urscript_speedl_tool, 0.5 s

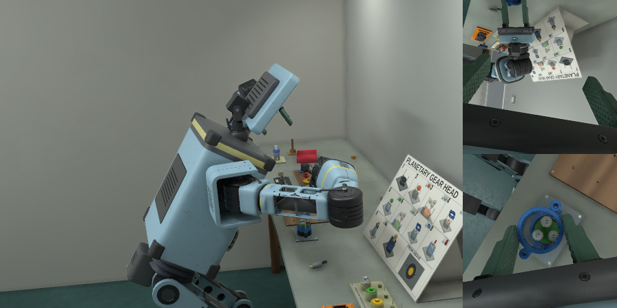R 195 747 1730, -38 85 36, 70 0 72, 51. L 136 492 1964, 44 62 -65, 87 -11 49, 110. Base. Camera 1645, -2 29 96, 100 8 0

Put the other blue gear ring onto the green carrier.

speedl(in_tool([-0.005, 0.004, 0.007, 0.02, 0.00, -0.02]), a=5) # right
rq_move(160) # right
speedl(in_tool([0.000, 0.000, 0.000, 0.00, 0.00, 0.00]), a=5) # left
rq_move(0) # left
set_base([0.000, 0.000, 0.000])
